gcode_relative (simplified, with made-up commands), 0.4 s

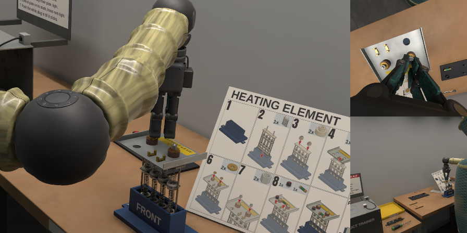R 737 -291 215, -1 0 -100, 42 91 0, 9. Camera 169 -1254 646, 49 80 -34, 86 -50 9

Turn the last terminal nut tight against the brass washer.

G91 G1 X-9.8 Y-9.1 Z-0.2 A-0.6 B0.4 C-43.5 S0.3
